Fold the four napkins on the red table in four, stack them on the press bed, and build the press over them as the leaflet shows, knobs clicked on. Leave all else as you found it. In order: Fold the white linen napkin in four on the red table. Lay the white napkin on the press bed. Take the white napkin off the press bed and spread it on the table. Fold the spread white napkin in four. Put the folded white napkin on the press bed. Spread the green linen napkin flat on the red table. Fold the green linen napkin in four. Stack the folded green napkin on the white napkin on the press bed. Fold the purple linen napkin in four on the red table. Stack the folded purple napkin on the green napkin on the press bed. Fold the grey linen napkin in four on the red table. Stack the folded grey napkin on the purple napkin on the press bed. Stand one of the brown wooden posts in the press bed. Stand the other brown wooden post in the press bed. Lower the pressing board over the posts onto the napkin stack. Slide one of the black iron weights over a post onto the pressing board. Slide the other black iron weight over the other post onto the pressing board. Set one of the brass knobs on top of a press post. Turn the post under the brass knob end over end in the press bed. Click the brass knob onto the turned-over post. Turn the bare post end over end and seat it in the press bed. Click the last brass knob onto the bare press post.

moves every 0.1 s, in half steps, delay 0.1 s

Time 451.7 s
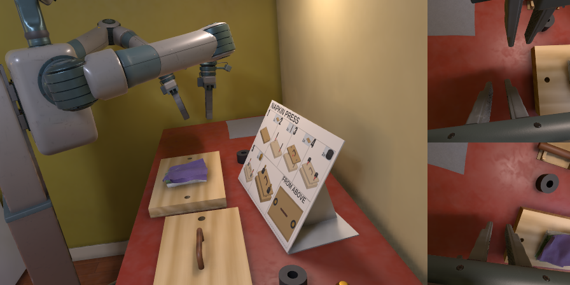C521 R484607589490599489517491402027e499525513 L460607603528596495515491402026e379508654

R524516519514480493500 L538514584511482501500
R524516521514480493500 L537516582511482501500
R523516524514480493497 L536516581511482502500
R524516526512480492500 L538516580511484502497
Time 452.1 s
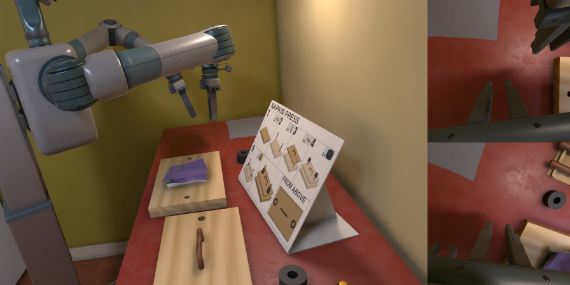C521 R488610592494600495528497404024e500526512 L466610617527596503524496403026e381509654

R524518526511480490500 L541518577509486501497e525514493
R524520526509480490500 L543520576506488500500e525516493
R524520528507478491500 L547520575504488499500
R526520531507480491500 L549520574501490497500
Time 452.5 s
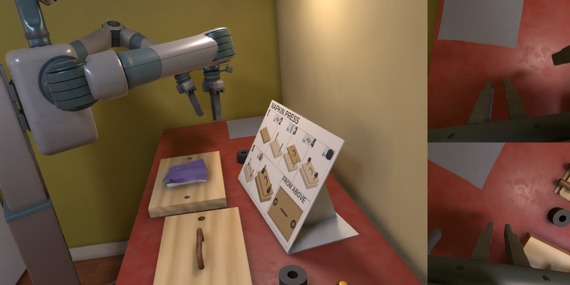C521 R492614597499600500539501408024e499529514 L473614630526596509532500405023e384512653

R527522535507480489500 L551520575501490497500
R525522536507480489500 L553522575501490497500
R526524538507480489500 L554522572501490497500e540534488
R526526538507480489500 L556524570501490497500
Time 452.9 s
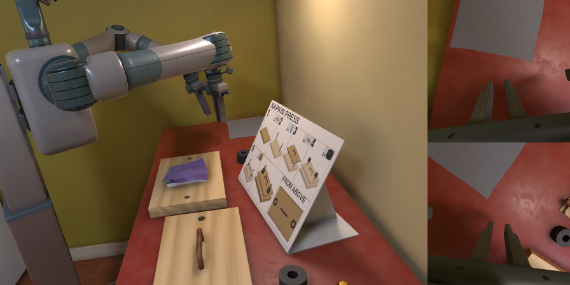C521 R497618604505600504550501413024e497531517 L482618643526596510537500407023e388517652

R526528540509480489500 L557526567502490499500
R526528540509480489497 L557528567502488499497
R526530540509478489500 L556530565502488499500
R524532540507478489500 L554532564503490497500
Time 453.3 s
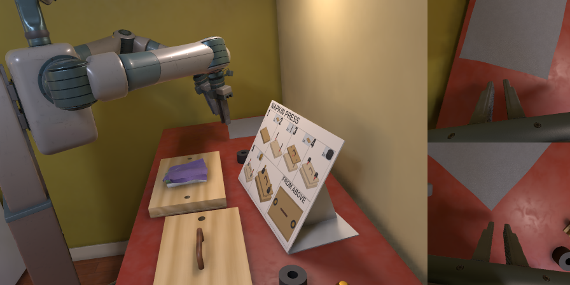C521 R501623611510599509560501420021e493535521 L491623655525596512543500410020e396524649

R524536538507480489500 L552534558503490497500e555554470
R524536538507480489500 L549538555501490497500e558558467
R525544536507480489500 L549542551501490497500e562564460
R524548534507478491500 L545548546501490497500
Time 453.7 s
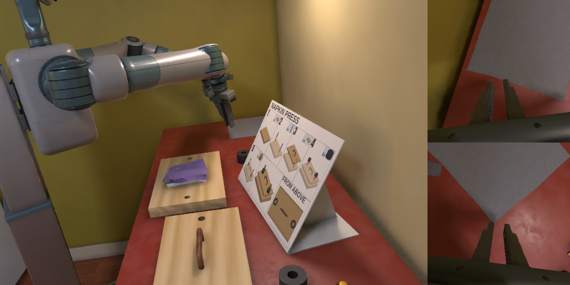C521 R505629618514598514569500428021e490541526 L500629665525596513548499412020e404532645

R521554531508480493500 L542554541502492499500
R520554527506480494500 L535554534502492499500
R516548522507484496500 L527548524502494499500
R512538515505488496500 L519538517
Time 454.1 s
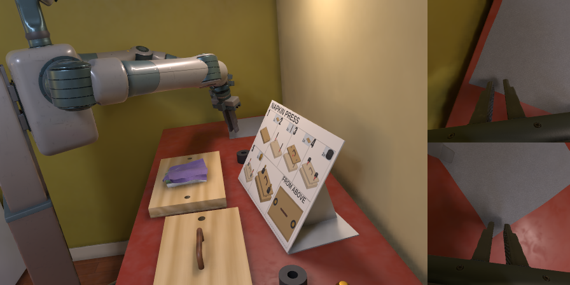C521 R509639623515597519577500436021e485549529 L507639671525596514552500414020e413544637

R506522506 L511522509
L505508502502498499500
hold
hold
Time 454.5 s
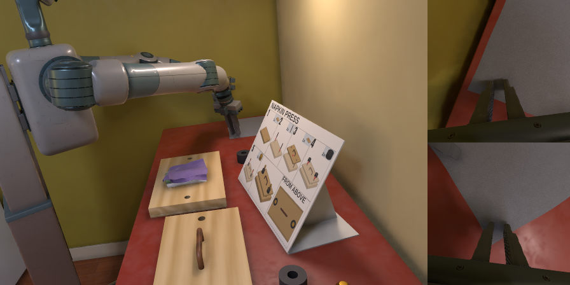C521 R510642624516597520579500438021e484551530 L508642673525596515553500415020e416548634

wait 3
R497496497 L496494495
hold
hold
L497494497
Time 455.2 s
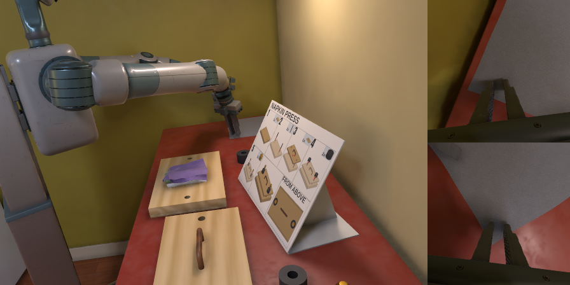C521 R510642624516597520579500438021e484551530 L508642673525596515553500415020e416548634

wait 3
R499500496 L497500497
L497502497
R499502496
R499502496 L498502494
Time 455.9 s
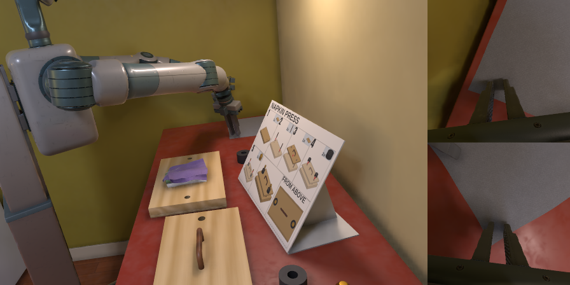C521 R510642624516597520579500438021e484551530 L508642673525596515553500415020e416548634

L498502494
L498502494
R499498496
R496500495 L494500494
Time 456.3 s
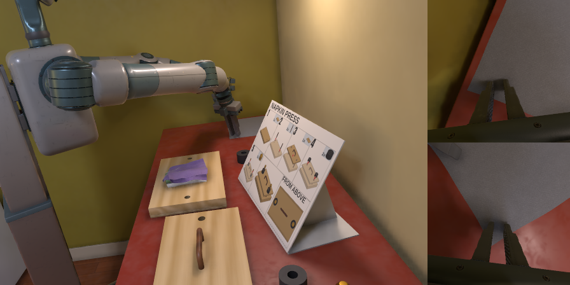C521 R510642624516597520579500438021e484552530 L508643673525596515553500415020e416549634

R491502493 L491500493
R485502488 L483502489
R480502484 L478502484
R472502480 L469502479
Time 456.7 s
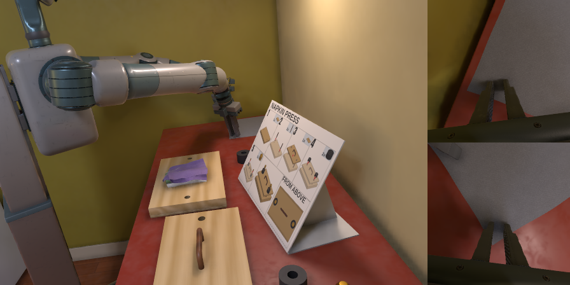C521 R509643624516597520579500438021e485552529 L507643672525596515553500415020e414547636

R464504474500500500497 L461502473
R458506470500500500509 L454502471
R455504467 L451502468
R452504466 L449502469
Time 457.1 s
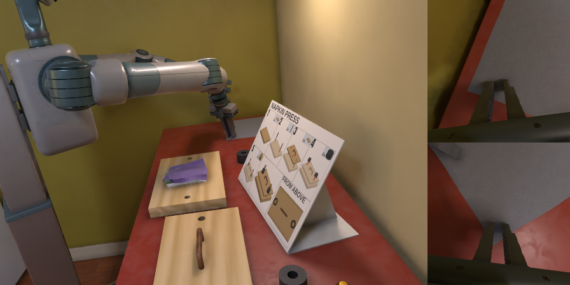C521 R503643620517596521578500438020e489549525 L502643669525596516553500415020e407543642

R452504466 L451502468
R452504466 L451502468
R453502468 L451502468
R453502468 L450502466
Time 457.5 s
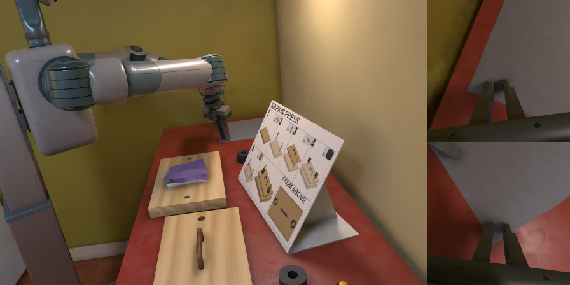C521 R496643615517596521578500438020e492547522 L494643664525595516553500415020e400539647

R453502468 L450502466
R452502466 L451502468
R452502466 L451502468
R453502468 L451502468
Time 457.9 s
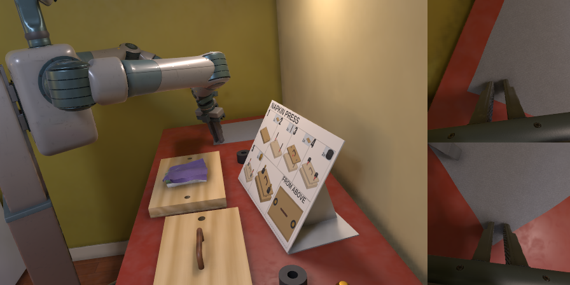C521 R488643611516596521579500438020e494545519 L487643659525595516553500415020e394536650

R453502468 L451502468
R453504468 L451502468
R453502468 L451502468
R453502468 L451504468
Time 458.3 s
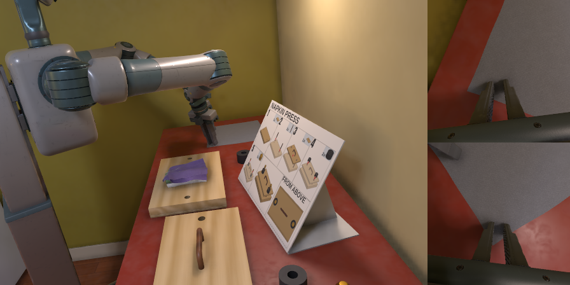C521 R480643606516596521579500438020e496544518 L479643654525595516553500415020e389534653

R453502468 L451502468
R455502467 L449502469
R455502467 L449504469
R453502468 L451504468
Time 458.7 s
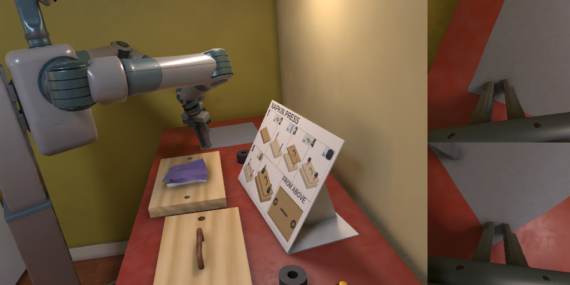C521 R473643601516596521579500438020e496543517 L472643650525596516553500415020e383533656

R453502468 L451502468
R453504468 L451502468
R453504468 L452502470
R453502468 L452502470
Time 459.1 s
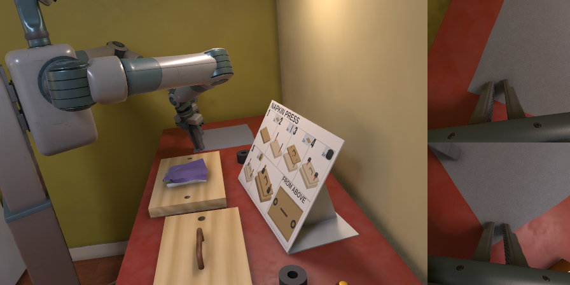C521 R466643596516596521578500438020e496543517 L464643645525596516553500415020e378533657

R453504468 L452502470
R453504468 L451502468
R453504468 L451502468
R453504468 L451502468
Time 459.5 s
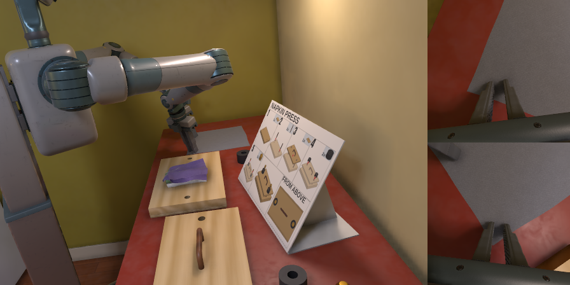C521 R458643592516596521578500438020e496544517 L456643640525596516553500415020e373534659

R453504468 L452502470
R453504468 L454502469
R453504468 L453502468
R453502468 L453504468
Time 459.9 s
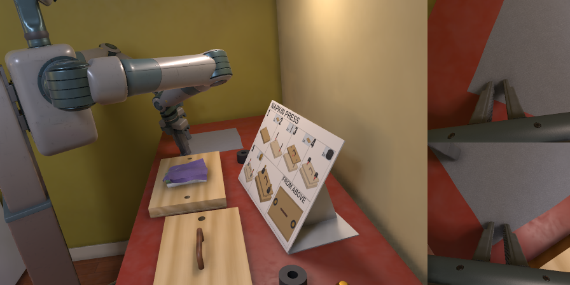C521 R451643587516596521579500438020e495545518 L449643636525596516553500415020e368535660

R453502468 L451504468
R453502468 L451502468
R454504469 L451502468
R454504469 L454502471
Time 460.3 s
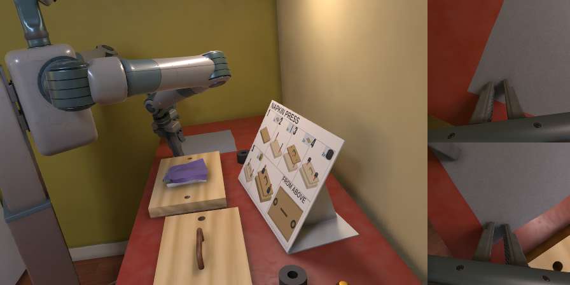C521 R443643582516596521579500438020e494546520 L442643631525596516553500415020e363536661

R459502472 L459502474
R466502476 L465502478
R475504481 L473502482
R483504487 L480502486
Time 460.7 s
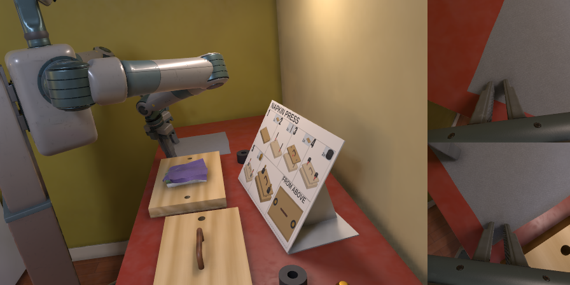C521 R437643578516596521578500438020e492547522 L435643627525596516553500415020e359538662

R489504491
hold
hold
L497502499
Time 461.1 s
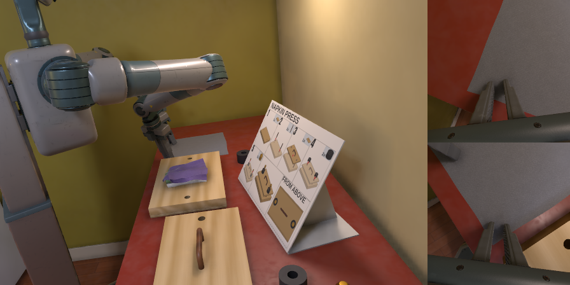C521 R435643577516596521578500438020e492548522 L434643626525596515553500415020e359538662

hold
R499500496498498501503 L497500499500500500503
R499490498496496501500 L500490500499494503500
R504476499494492502503 L501476504497488503500
R508464499493486504500 L508464506496478506500
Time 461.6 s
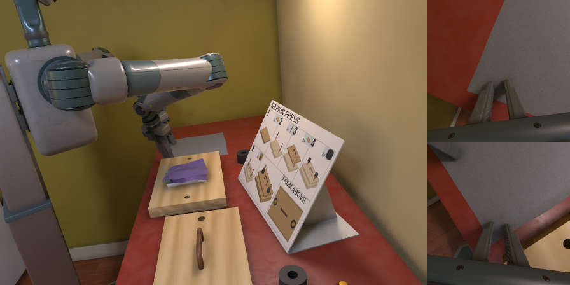C521 R435642577515597520580500440026e492546522 L434642626524596515555500416023e359537662

R514460497491480505500 L513460508493470509505e525472498
R522464497491476505500 L520464510491462510500e530476496
R528470497491474505505 L528468514490460508500e536478494
R533474497491474505500 L532474514490458508500
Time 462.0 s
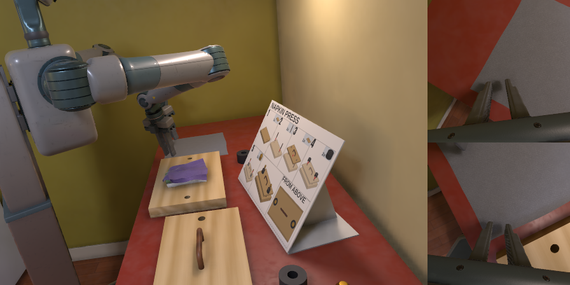C521 R439636577510598516587499450031e495539519 L437636628516598514570499428028e363533661

R535478498491474505500 L535478515490458508505
R539482497491474503500 L539482514490458508500
R541484496491474503505 L541484515490458508500
R541488496491472503500 L543486515490458508500
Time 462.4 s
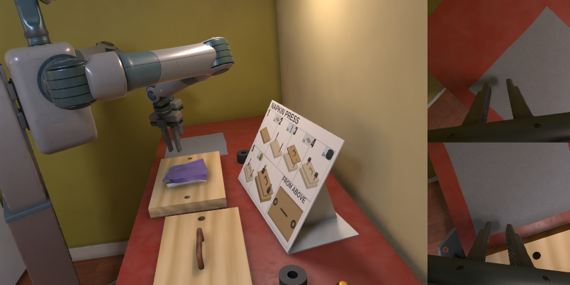C521 R445633577506599512593499464036e498534515 L443633631509599511585499447033e369532660

R541492496491474505500 L541490515490458508504
R539494497491472503500 L541494513491458505500
R539498497491474503503e506498492 L539498514491458503500e538504489
R539502497490472501500 L538502512491456503500
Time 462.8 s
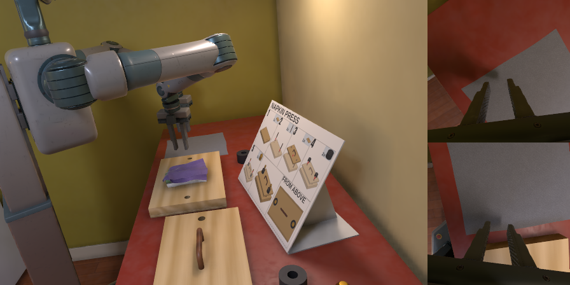C521 R452632577502600507598500479039e500532512 L450632634502600507595500470037e375532658

R539506497490474501500 L538504512492456501500
R537508498492474501500 L537506510492460501500
R534508499492476501500 L535508509494464500503
R527508497494480500500 L528508507494470500500
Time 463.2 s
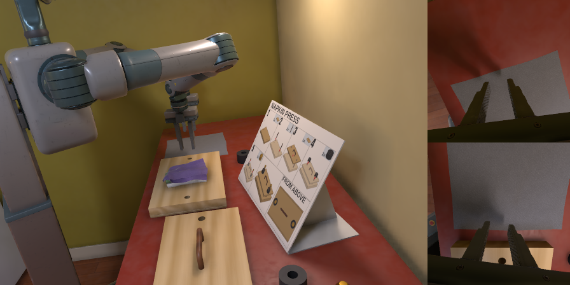C521 R458634577500600502600500494039e501533511 L456634636500600502600500493040e380534657

R520506497496486499500 L520506504496478499500
R512504498498492501500 L511504502498486501500
hold
L501498497500498500500
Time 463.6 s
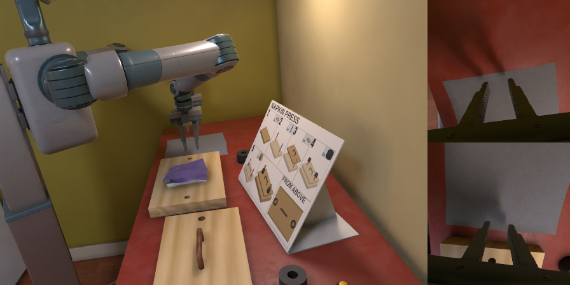C521 R461635577500600500600500500039e501533511 L459635637500600500600500503040e382535656

R501498497
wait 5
L499498498
hold
L500500500
hold
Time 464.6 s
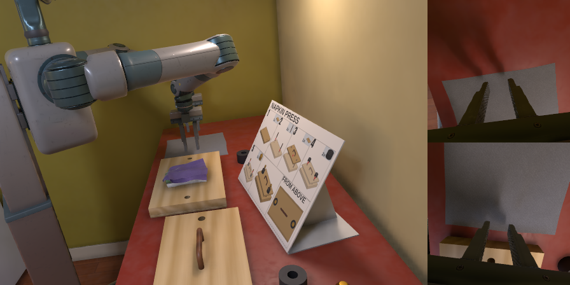C521 R461635577500600500600500500039e501533511 L459635637500600500600500503040e382535656

hold
hold
R499504498 L499502496
R501510497500498500500 L499508496
R503520497 L498518494
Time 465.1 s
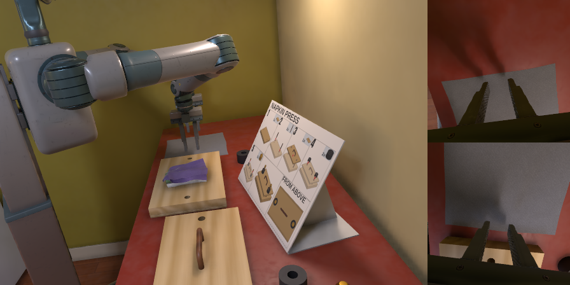C521 R461636577500600500600500500039e501534511 L459636637500600500600500503040e382536656

R504526494500496500500 L496524495500498500500
R504528494 L496526495
R504526494502496499500 L496524495
R505520496 L498518494
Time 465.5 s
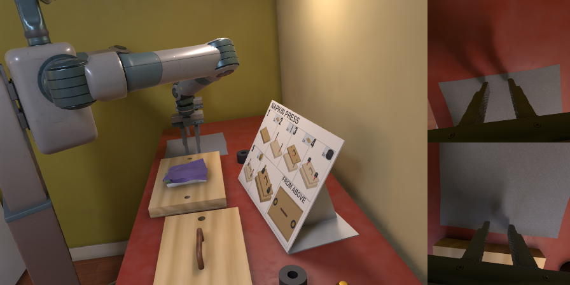C521 R462640577500600499600500502039e501537511 L459640637500600500600500504040e383539656

R503514497 L498512494
R501508497 L499506496
hold
hold
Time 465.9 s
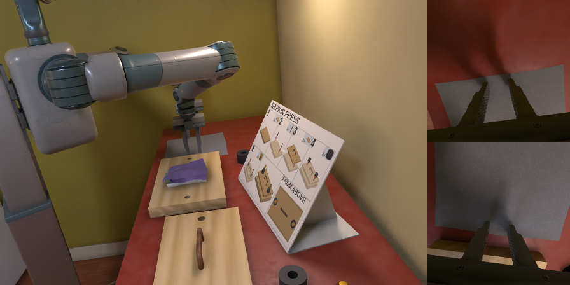C521 R462642577500600500600500503039e501538510 L458642637500600500600500504040e383540655

hold
hold
L499498496
hold
hold
L499498496
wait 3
R499502498 L499502496
R499504498 L499504496
R499506498 L499506498
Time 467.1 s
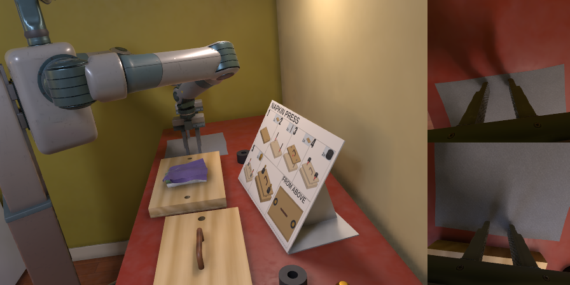C521 R462643577500600500600500503039e501539510 L458642636500600500600500504040e383540655

R499506496 L499506498
R499506496 L499506498
R499506496 L499504498
R499506498 L499504498
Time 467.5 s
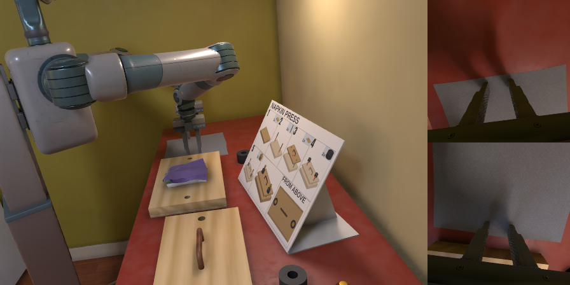C521 R462644577500600500600500503039e501539510 L458644636500600500600500504040e383541655

R499506498500500500495 L499506498502500499493
L499504498
L499504498500500500490
R501504497
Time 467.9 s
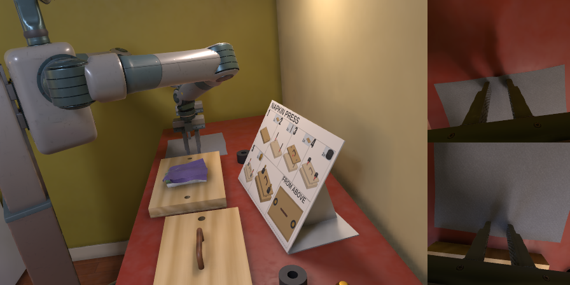C521 R462644577500600500600500503034e501540511 L458644636500600500600500504025e383541655

R501504497500500500495 L499504498500500500504
hold
hold
hold
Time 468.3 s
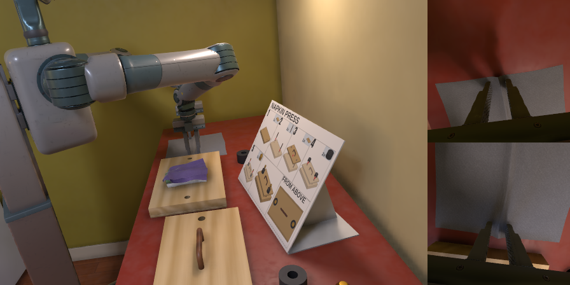C521 R462644577500600500600500503029e501540511 L458644636500600500600500504029e383541655

R499502498500500500495 L499502498500500500494
hold
R499504498
hold
R499504496500500500495 L499504498500500500495
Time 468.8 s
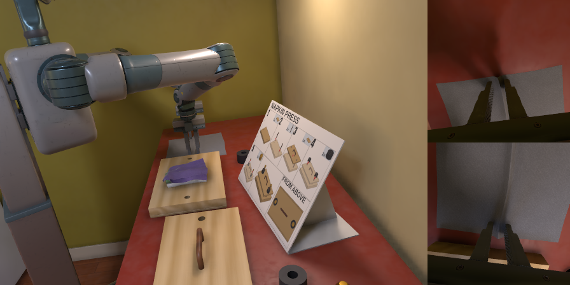C521 R462644577500600500600500503024e501540511 L459644636500600500600500504023e383541655

hold
R499502496
hold
R499504498500500500494 L497502499500500500495
hold
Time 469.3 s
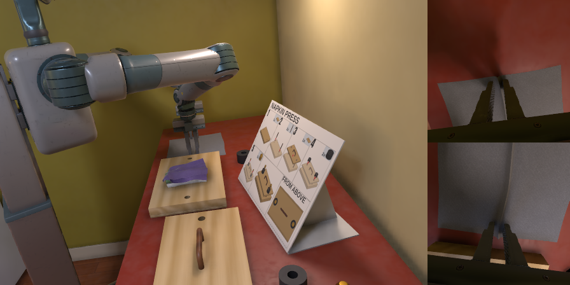C521 R462644577500600500600500503013e501540511 L459644636500600500600500504014e383541655

hold
L499504498
R499504496500498500493 L499504498500500500493
R501504496500498500493 L499504498500500500493
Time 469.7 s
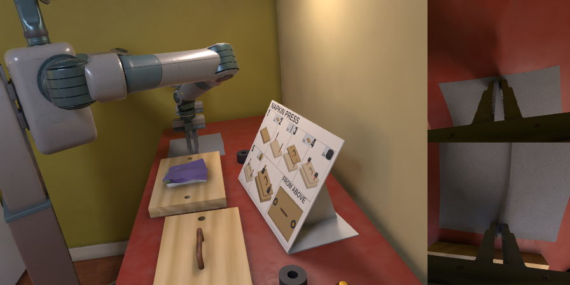C521 R462644577500600500600500503003e501540511 L459644636500600500600500504004e383541655

R499504496500500500495 L497504497500500500495
hold
hold
hold
R499502496
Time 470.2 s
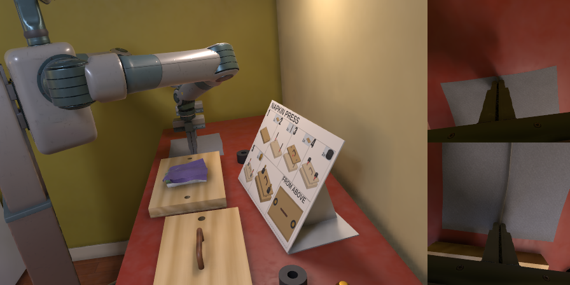C521 R462644577500600500600500503002e501540511 L459644636500600500600500504002e383541655

hold
R499504496
hold
L497502499
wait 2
R499490496 L497490497
R499476496 L497476497
R499456498 L499454498
R501438496 L501438497
R501430496 L503428497498500501500
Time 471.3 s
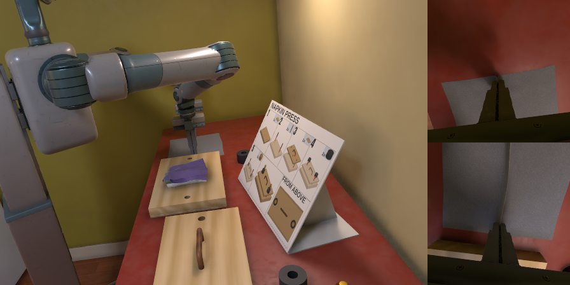C521 R462640577500600500600500503002e501536510 L459640636500600500600500504002e382538656

R501426496 L503426497
R501428496 L505426496
R502426495 L507426496501502502500
R504424492e502474493 L508422493e508460497
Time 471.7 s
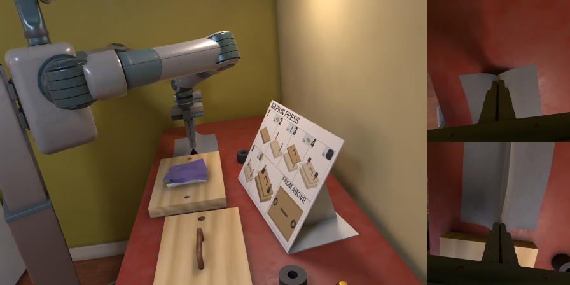C521 R463628576500600500600500503002e502528508 L459628636500600499600500504002e381533656

R508420493e507452478 L512420492e511460496
R511422490500502500500e505448479 L514420491e513460494
R516422490e505446479 L518424492e514464491
R516434492500502500500e504462482 L521432493
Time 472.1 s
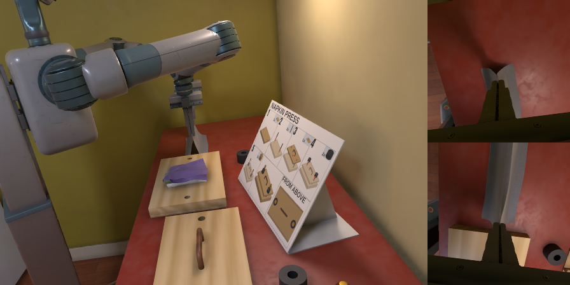C521 R464615576500600500600500503002e503520505 L461615635499600500600501503002e382526656

R521442495e504468482 L526442495
R535454496500502500500 L539454497
R550464498500504500500 L552464497
R563474497 L563474497
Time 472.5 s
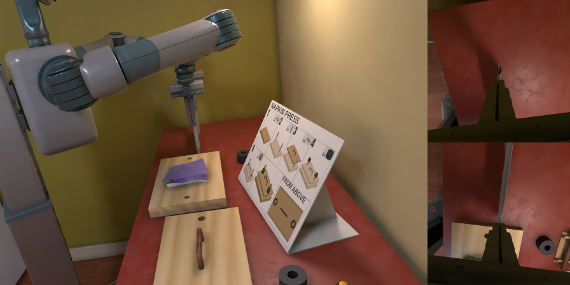C521 R469606575500600500600500502002e504515501 L466606635499600499600501503002e386522654

R567486498 L569484497
R566498501 L565496499
R559508499 L557506499
R546514499 L546512499
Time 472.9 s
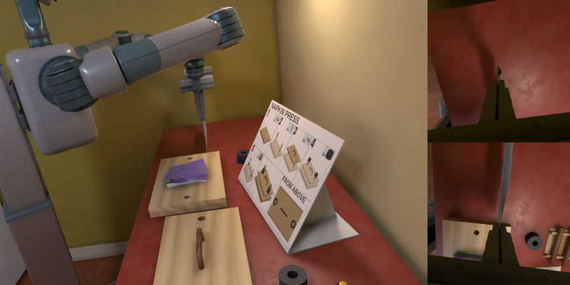C521 R479604576500600500600500500002e506516498 L477604635499600499600501503002e396523649

R535514498 L534514499
L521508499
R510504499
R501500497
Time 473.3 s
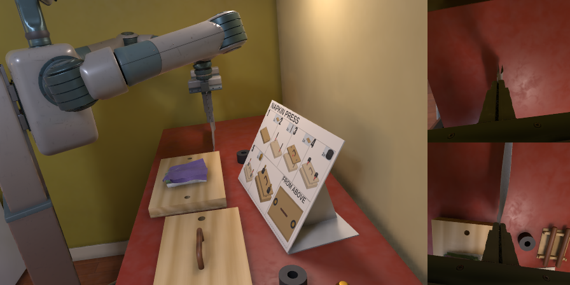C521 R485607576500600500600500500002e507518496 L483606635499600500600501503002e400525647

hold
hold
hold
hold
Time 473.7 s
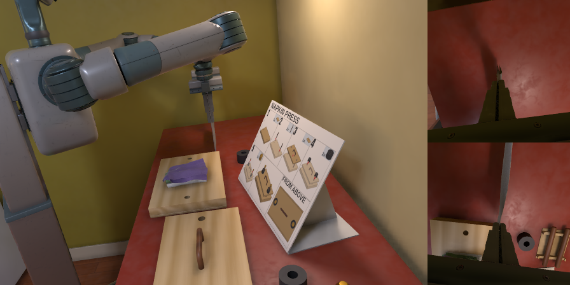C521 R485607576500600500600500500002e507518496 L483606635499600500600501503002e400525647

L497498499
L498498501
hold
hold
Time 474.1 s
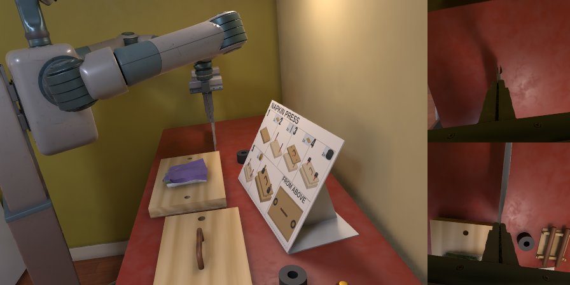C521 R485607576500600500600500500002e507518496 L483607636499600500600501503002e400525647

hold
hold
hold
hold
